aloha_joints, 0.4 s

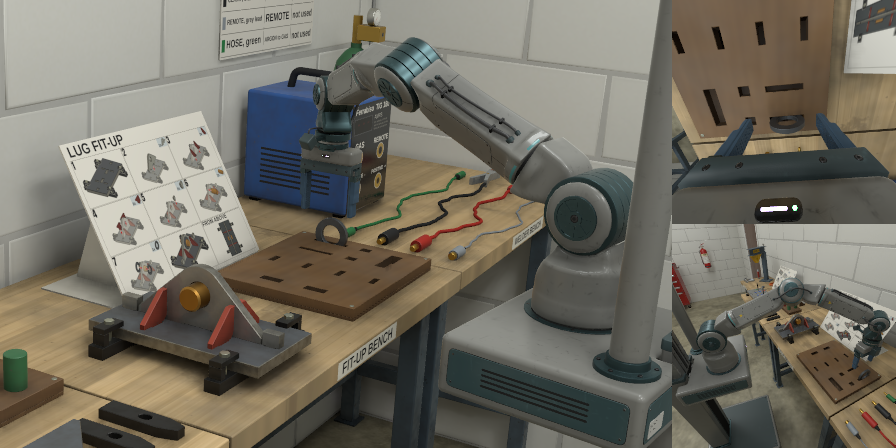R joints 1 63 -40 59 38 70 44, 693 -220 926, -1 0 -100, 99 15 -1, 91. Torso joints 550. Base. Camera -546 1505 1524, 55 -78 -29, -80 -59 6
[0.026, 1.103, -0.694, 1.027, 0.655, 1.215, 0.769, 0.83, 0.550, 0.000, 0.000, 0.000]

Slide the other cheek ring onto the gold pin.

[0.086, 1.157, -0.682, 0.938, 0.659, 1.229, 0.764, 0.83, 0.550, 0.000, 0.000, 0.000]
